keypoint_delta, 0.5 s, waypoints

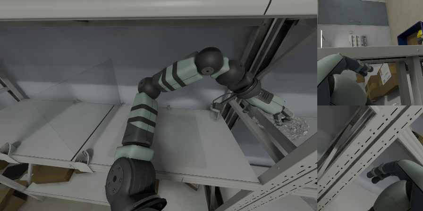R 374 705 -128, 7 91 42, 48 -40 78, 70, tips 12 -2 104, 20 81 106, 6 80 105, -8 34 55. L 343 233 265, 53 80 30, -64 14 76, 78, tips 13 7 104, 20 -82 106, 5 -85 105, -8 -33 55. Base. Head 65 36. Camera 1552, 0 58 81, 100 0 0

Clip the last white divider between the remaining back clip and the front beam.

R500500500498502497502498504t500500500i500500500m500500501r500500500 L550524695425535456478523511t500500500i500497499m500500500r500500500 B500500500 E500500
